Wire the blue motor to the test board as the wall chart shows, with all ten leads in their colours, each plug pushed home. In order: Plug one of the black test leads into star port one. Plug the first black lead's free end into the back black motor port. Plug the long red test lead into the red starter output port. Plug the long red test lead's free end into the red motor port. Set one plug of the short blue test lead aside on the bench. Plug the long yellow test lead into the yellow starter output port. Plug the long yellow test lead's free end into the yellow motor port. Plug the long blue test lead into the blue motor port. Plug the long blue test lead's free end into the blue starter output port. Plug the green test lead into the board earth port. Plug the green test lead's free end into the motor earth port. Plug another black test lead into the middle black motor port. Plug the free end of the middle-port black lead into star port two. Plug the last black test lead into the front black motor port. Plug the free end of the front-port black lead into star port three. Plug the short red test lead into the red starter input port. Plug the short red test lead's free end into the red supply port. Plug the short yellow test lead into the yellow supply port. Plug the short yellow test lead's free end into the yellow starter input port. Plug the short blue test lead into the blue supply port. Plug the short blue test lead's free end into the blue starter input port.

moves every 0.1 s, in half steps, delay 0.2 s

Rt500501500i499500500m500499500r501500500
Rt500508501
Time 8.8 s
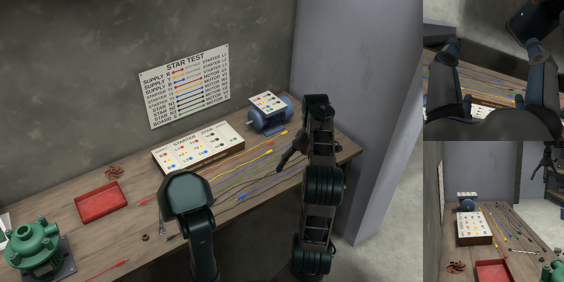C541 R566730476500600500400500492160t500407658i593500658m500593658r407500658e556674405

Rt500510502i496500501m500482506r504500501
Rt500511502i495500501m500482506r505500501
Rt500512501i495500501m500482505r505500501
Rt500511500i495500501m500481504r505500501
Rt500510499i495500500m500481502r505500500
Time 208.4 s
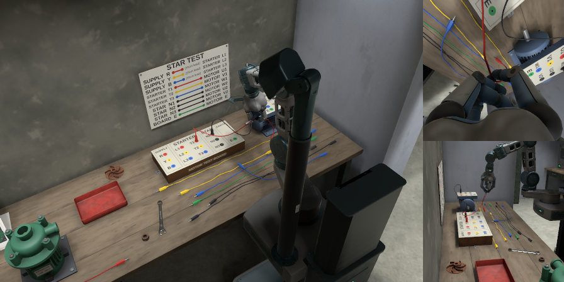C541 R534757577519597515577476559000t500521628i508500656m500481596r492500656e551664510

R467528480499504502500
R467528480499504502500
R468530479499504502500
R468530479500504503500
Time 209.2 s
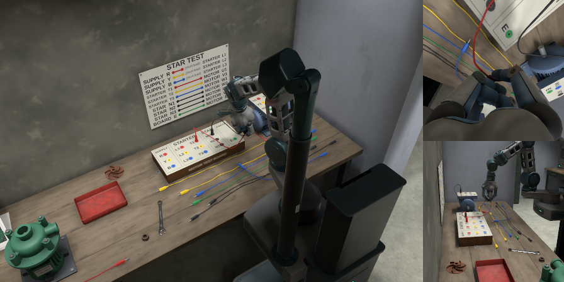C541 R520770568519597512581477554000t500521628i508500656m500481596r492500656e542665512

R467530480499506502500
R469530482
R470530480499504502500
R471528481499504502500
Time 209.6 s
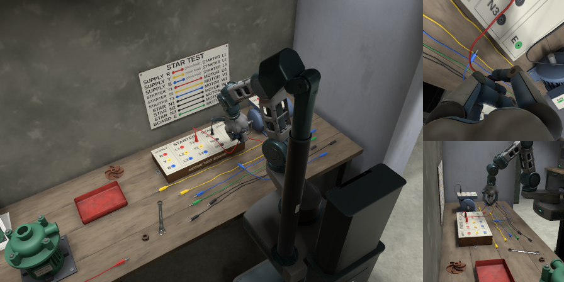C541 R513776564519598511583478551000t500521628i508500656m500481596r492500656e536666514

R481516489
hold
hold
R500500500
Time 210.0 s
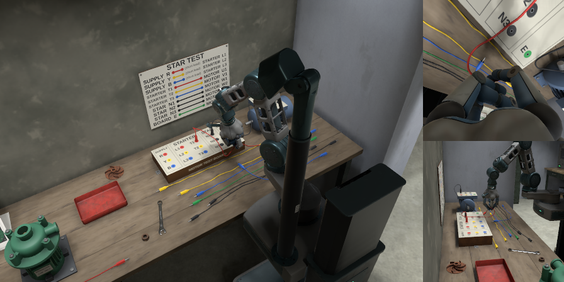C541 R508781561519598510584479549000t500521628i508500656m500481596r492500656e530667516

hold
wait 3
R491508492500506500500
R482518485502510501500
R477522481502512501500
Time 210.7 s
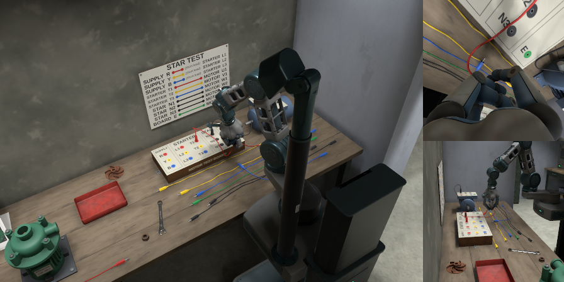C541 R508781561518598510584479549000t500521628i508500656m500481596r492500656e530667516

R479522482500512500500
R479522482500512500500
R476522482500512500500
R476522482500512500500
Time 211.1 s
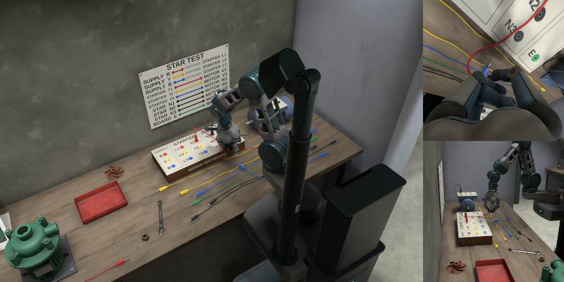C541 R504785557519598509588479542000t500521628i508500656m500481596r492500656e525669516

R479520482502512501500
R486512488
R497504495500502500500
R500500500
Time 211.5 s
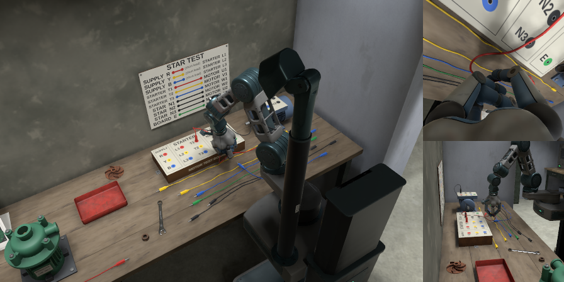C541 R499790554519598507592479534000t500521628i508500656m500481596r492500656e519671517

hold
hold
hold
R495506493
R487510487
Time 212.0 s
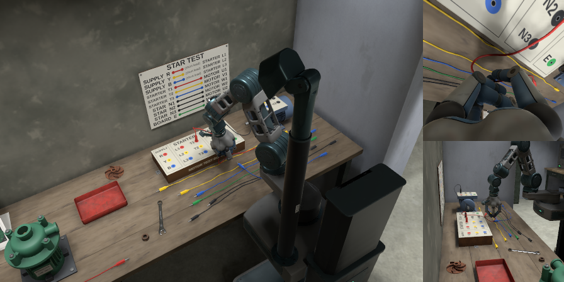C541 R498790553519598507592479533000t500521628i508500656m500481596r492500656e518671517

R484514484
R486514483
R486514483
R486514483
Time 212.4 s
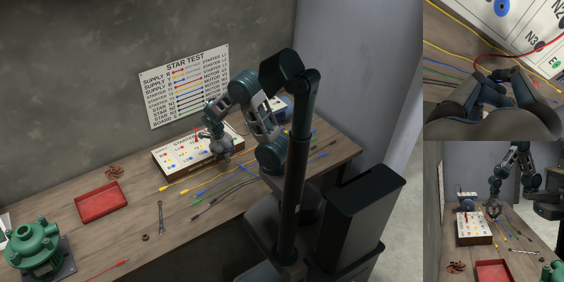C541 R496792551520598507592479533000t500521628i508500656m500481596r492500656e516672516

R484514484
R486512486
R491506489
hold
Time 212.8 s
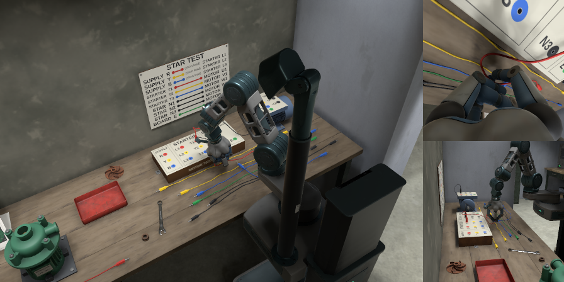C541 R493796547520598507592479533000t500521628i508500656m500481596r492500656e512673516

hold
hold
hold
Ri507500500r493500500
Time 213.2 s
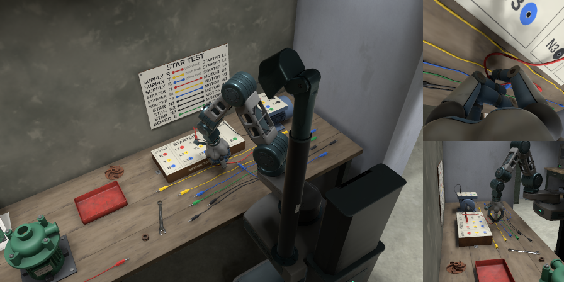C541 R492796546520598507592479533000t500521628i508500656m500481596r492500656e511673515

hold
Ri507500500r493500500
Ri509500501r492500501
Ri510500501r490500501
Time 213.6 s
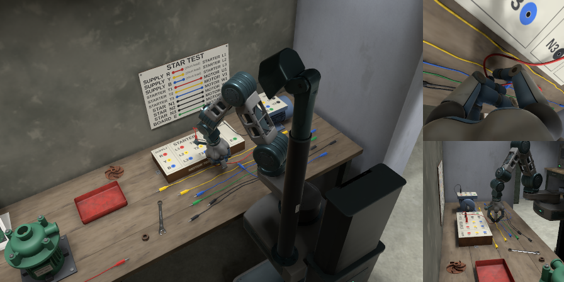C541 R492796546519598507592479533000t500521628i512500655m500481596r488500655e511673515

Ri510500502r490500502
hold
hold
hold
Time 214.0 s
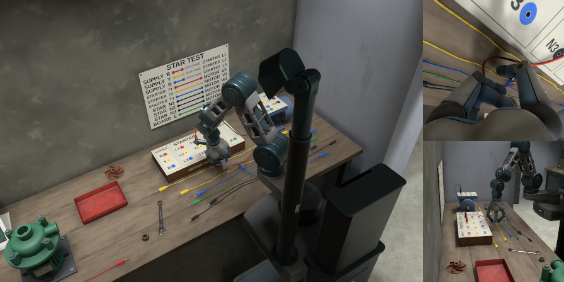C541 R492796546519598507592479533000t500521628i523500657m500481596r477500657e511673515

Rr499500500
R500498500
R501488498
R503476497
R501462496
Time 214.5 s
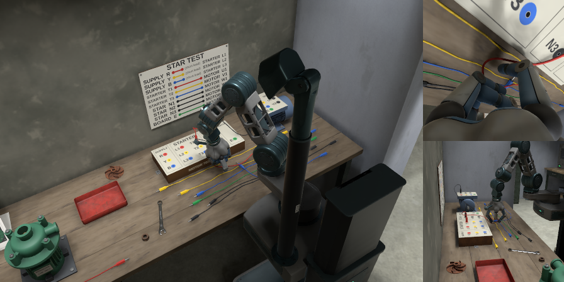C541 R492796546519598507592479533000t500521628i526500658m500481596r474500658e511673515

R502454494
R502452494e535482483
R504456495
R503466497
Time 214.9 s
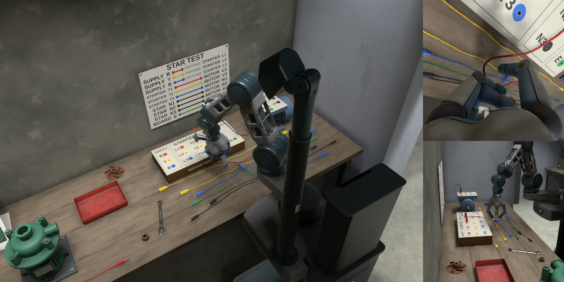C541 R493788545519598507592479533000t500521628i526500658m500481596r474500658e516670511

R500480497
R498490499
hold
hold
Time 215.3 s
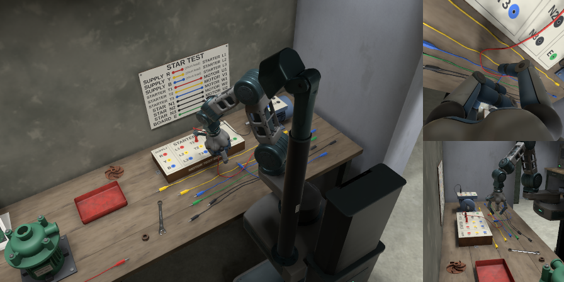C541 R493781544519598507592479533000t500521628i526500658m500481596r474500658e521667509

hold
Rt500505497i498500500r502500500
Rt500491513i494500500r506500500
Rt500480520
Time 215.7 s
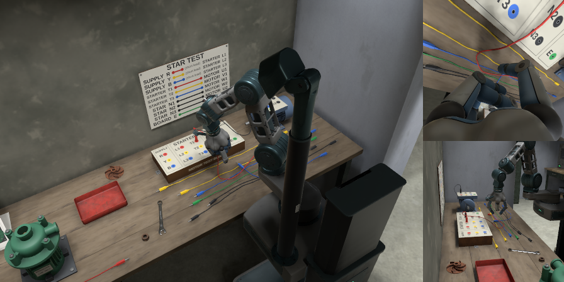C541 R493781544519598507592479533000t500521629i526500658m500481596r474500658e521667509

Rt500480515m500496501
Rt500483508m500497501
Rt500484506m500499501
Rt500482506
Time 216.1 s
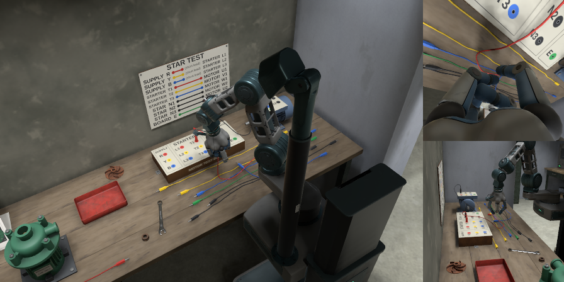C541 R493781544520598507592479533000t500501648i520500658m500477597r479500658e521667509

Rt500481506
Rt500481504
Rt500484503
hold
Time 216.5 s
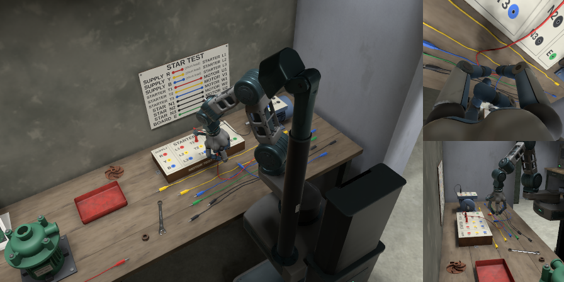C541 R493781544519598507592479533000t500478656i520500658m500477598r480500658e521667509

hold
hold
R505496504497494500500
R509490508497484500500
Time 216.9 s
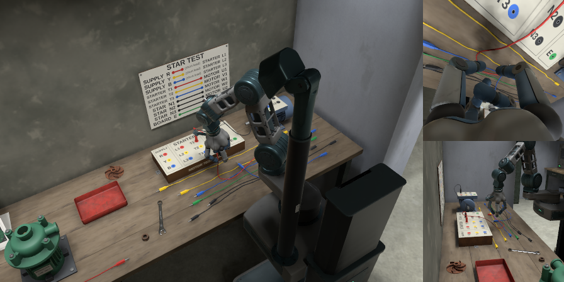C541 R493781544519598507592479533000t500465658i520500658m500477598r480500658e521667509

R515484513494474501500
R518480515493468499500
R520480519493464499500
R522482521493464499500
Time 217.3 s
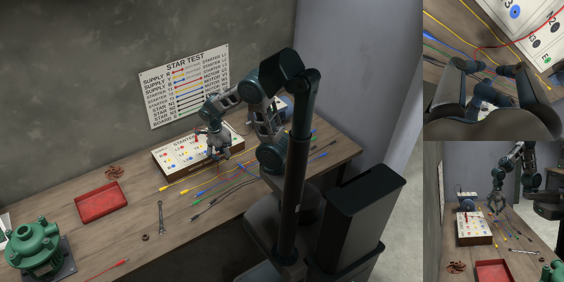C541 R495779546518598507586481546000t500465658i520500658m500477598r480500658e524667509

R523486519493464499500
R523488519493464499500
R525488521492462501500
R525490523492462501500
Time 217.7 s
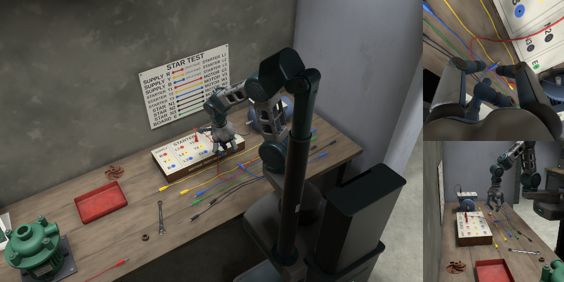C541 R500775550517598506571483569000t500465658i520500658m500477598r480500658e530666510

R525490523494464501500
R523490522494464501500
R525490523494464501500
R525492523494464501500
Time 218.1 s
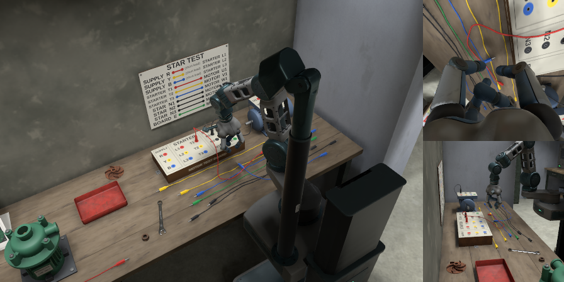C541 R505773555515599506549488586000t500465658i520500658m500477598r480500658e536665511

R526492522494464501500
R526492522493464499500
R526492522493464499500
R525492523494462501500
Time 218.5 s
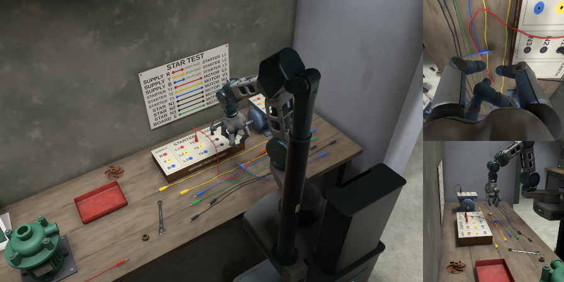C541 R510771560513599505524492597000t500465658i520500658m500477598r480500658e541665513

R525492523496462502500
R525492523496464502500
R525492523494464501500
R525492521496464499500
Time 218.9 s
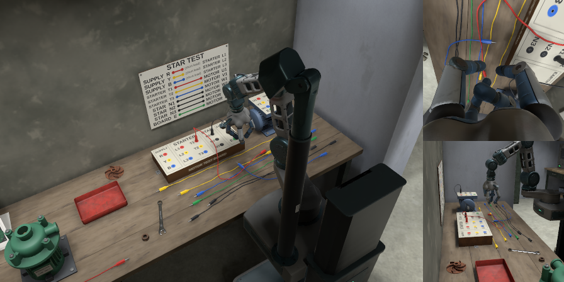C541 R516769565511599504496496600000t500465658i520500658m500477598r480500658e545665515

R525492521497464500500
R525492523496462502500
R525492523494462501500
R523494519497466500500
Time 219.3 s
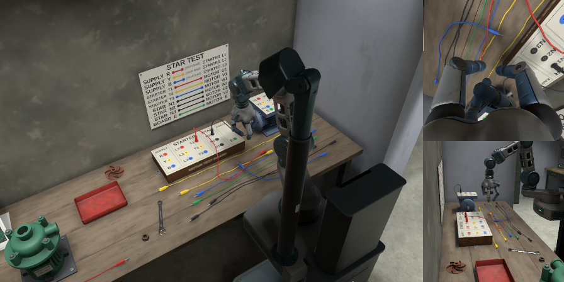C541 R521767569510599504469499595000t500465658i520500658m500477598r480500658e549665516

R514498512497480500500
R505500504
R500500503500500500500
hold
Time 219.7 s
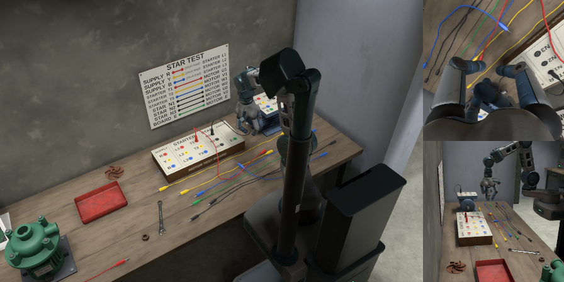C541 R525767573508600503451502587000t500465658i520500658m500477598r480500658e552666518

R503500500500498500500
R508502506499484502500
R514502514497470500500
R520504517497464500500
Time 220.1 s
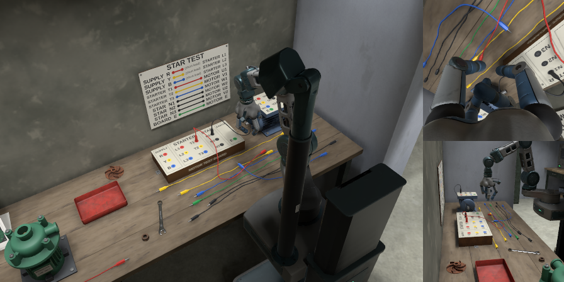C541 R525767573508600503449502586000t500465658i520500658m500477598r480500658e552666518

R520508517496462502500
R517510514496462502500
R514512514497464500500
R511518512499464502500
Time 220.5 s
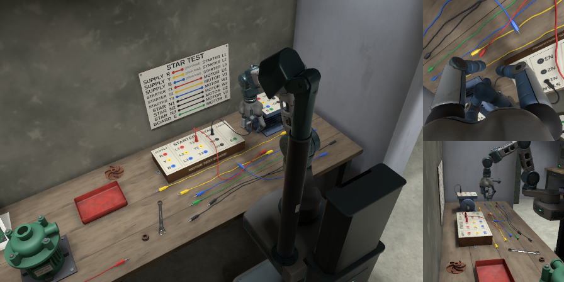C541 R529768576507600502428503569000t500465658i520500658m500477598r480500658e555666520

R512522510497462503500
R514524509497462503500
R511526509499464502500
R508530506499464502500
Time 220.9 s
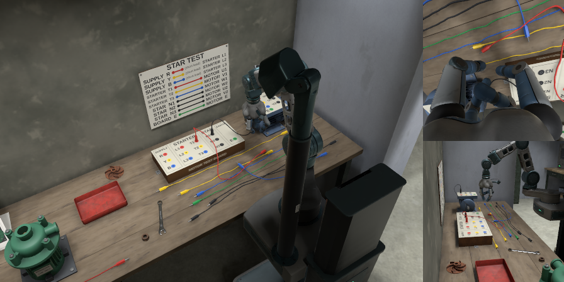C541 R532772579505600502412503547000t500465658i520500658m500477598r480500658e556668523

R506532505499464502500
R508532506497464503500
R506532505497462503500
R508534506499462502500
